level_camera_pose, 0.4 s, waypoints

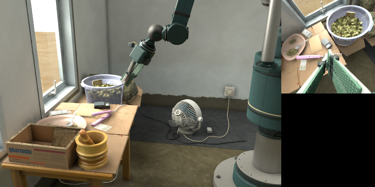R -81 471 1463, -52 85 12, 54 22 82, 0. Camera 642, 0 35 94, 100 0 0
R480618616448585512554522582000

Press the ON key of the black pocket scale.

R477620624448584515528501596000
